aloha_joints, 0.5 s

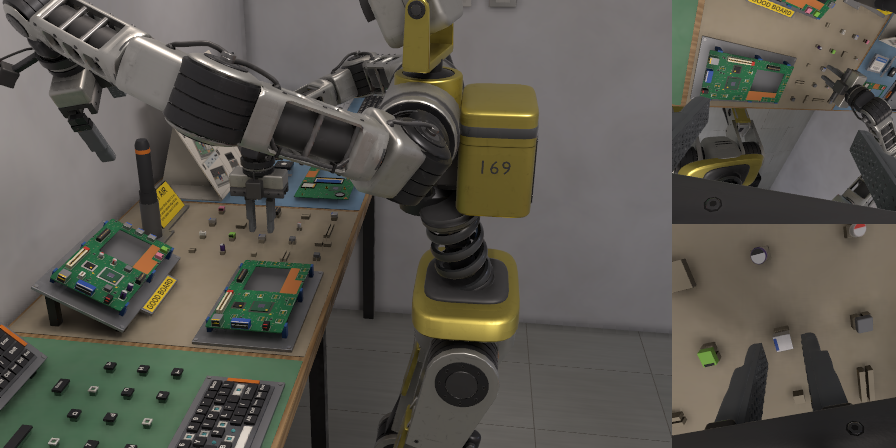R joints 69 60 -89 111 -106 78 -37, 392 -258 887, 0 0 -100, -100 0 0, 28. L joints 125 43 -109 74 -36 91 -139, 474 180 1243, -9 -54 -83, 16 -83 53, 110. Torso joints 463. Base. Camera -37 1197 1569, 17 -90 -41, -98 -18 -2
[2.190, 0.755, -1.902, 1.290, -0.628, 1.580, -2.431, 1.00, 1.209, 1.046, -1.546, 1.938, -1.846, 1.368, -0.650, 0.25, 0.463, 0.000, 0.000, 0.000]

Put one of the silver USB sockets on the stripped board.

[2.190, 0.755, -1.902, 1.290, -0.628, 1.580, -2.431, 1.00, 1.184, 1.033, -1.557, 1.914, -1.868, 1.340, -0.655, 0.25, 0.463, 0.000, 0.000, 0.000]
